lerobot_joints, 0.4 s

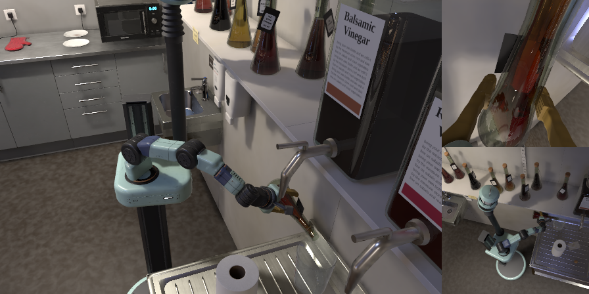R joints -52 67 54 67 56 -9, 218 478 1057, -40 72 -57, 17 -55 -82, 56. Torso joints 843. Camera 1060 128 1885, -81 12 -57, 14 99 1
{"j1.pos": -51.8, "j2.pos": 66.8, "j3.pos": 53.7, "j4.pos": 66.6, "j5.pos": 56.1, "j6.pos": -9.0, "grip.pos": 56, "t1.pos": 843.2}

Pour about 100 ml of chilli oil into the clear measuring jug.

{"j1.pos": -51.8, "j2.pos": 67.8, "j3.pos": 51.2, "j4.pos": 66.7, "j5.pos": 57.2, "j6.pos": -4.7, "grip.pos": 46, "t1.pos": 843.5}
